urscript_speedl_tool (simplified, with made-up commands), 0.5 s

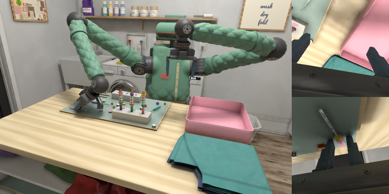R -359 436 935, -67 72 21, -30 0 -95, 24. L 174 218 893, 0 100 0, 100 0 -5, 110. Camera 1322, 1 36 93, 100 -3 0

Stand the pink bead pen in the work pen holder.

right: speedl(in_tool([-0.003, -0.002, -0.003, 0.00, 0.00, 0.00]), a=5)
right: rq_move(200)
left: speedl(in_tool([0.000, 0.000, 0.000, 0.00, 0.00, 0.00]), a=5)
left: rq_move(0)
